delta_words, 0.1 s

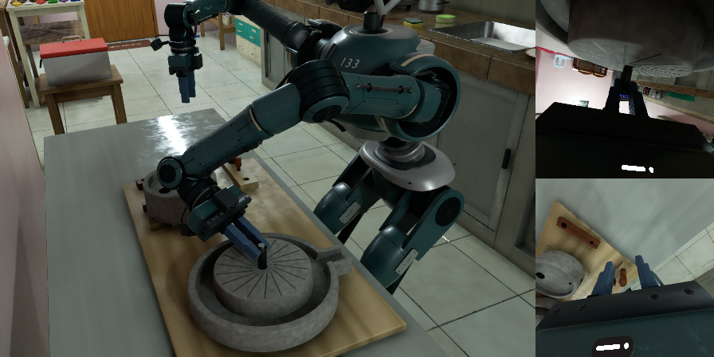R -229 425 1258, 0 100 -1, 21 1 98, 37. L -33 509 676, 70 46 -54, 61 0 79, 15. Base. Camera 637, -1 48 88, 100 3 0

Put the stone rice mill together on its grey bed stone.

R right 0 L down 8 close 15 B500500500
